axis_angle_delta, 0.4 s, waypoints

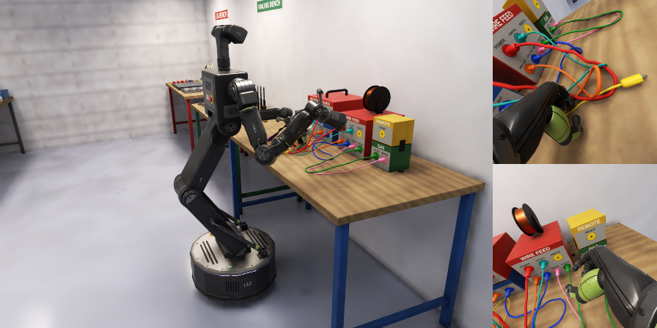R 465 -354 1021, 42 68 -61, 84 -53 -2, 18, tips 15 23 124, 15 71 125, 6 43 74, -10 40 66, -21 39 59. L 441 3 804, -8 -5 -100, -48 88 -1, 9, tips 18 -30 106, 18 -64 108, 6 -44 74, -10 -40 66, -22 -39 60. Base. Camera -506 -1799 1457, 31 89 -34, 94 -34 -5

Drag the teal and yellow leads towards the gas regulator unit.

right position: 0.0 0.0 0.0; thumb: 0.0 0.0 0.0; index: 0.0 0.0 0.0; middle: 0.0 0.0 0.0; ring: 0.0 0.0 0.0; little: 0.0 0.0 -0.1
left position: -0.2 -0.1 0.3; rotation: 0.63 0.66 -0.39 1.0; gripper: 0.8; thumb: 0.0 0.0 -0.1; index: 0.0 0.2 0.0; middle: 0.0 0.0 -0.1; ring: 0.0 -0.1 0.0; little: 0.0 0.0 0.0
base: 0.0 0.0 0.0
